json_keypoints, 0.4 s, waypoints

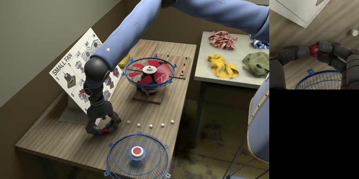R 750 223 0, -4 -4 -100, -63 -78 5, 17, tips 0 -21 158, 15 19 160, -15 18 160. Base. Camera 316 779 782, 35 -70 -62, -91 -41 -4
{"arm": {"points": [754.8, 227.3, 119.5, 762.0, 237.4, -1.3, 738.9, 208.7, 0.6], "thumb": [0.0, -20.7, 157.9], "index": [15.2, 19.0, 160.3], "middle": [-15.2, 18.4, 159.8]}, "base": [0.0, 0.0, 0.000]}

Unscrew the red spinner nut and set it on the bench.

{"arm": {"points": [753.7, 225.2, 116.0, 757.1, 230.3, -4.4, 743.4, 213.3, -3.5], "thumb": [0.0, -11.7, 154.9], "index": [15.2, 9.6, 155.4], "middle": [-15.2, 8.7, 153.9]}, "base": [0.0, -0.2, 0.000]}
